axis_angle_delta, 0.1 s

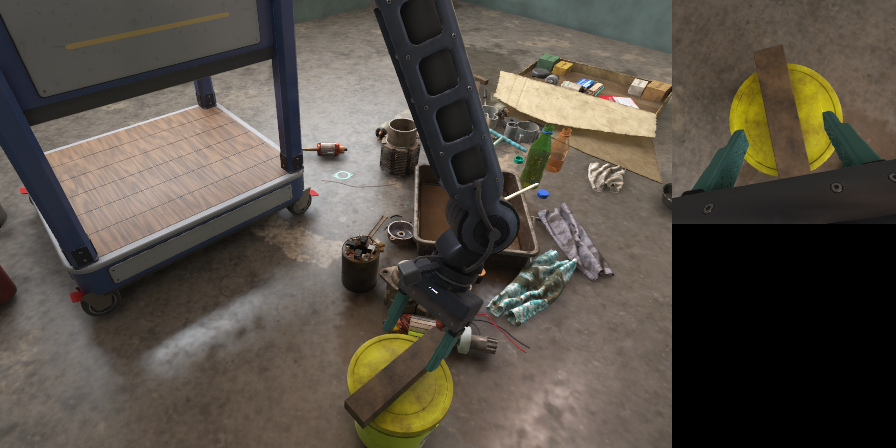R 65 -854 235, -45 1 -89, 0 100 0, 80. Camera -268 -1062 809, 49 57 -66, 76 -65 0

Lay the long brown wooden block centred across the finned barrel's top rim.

position: 0.0 0.0 -0.3; rotation: -0.98 -0.10 -0.16 0.1
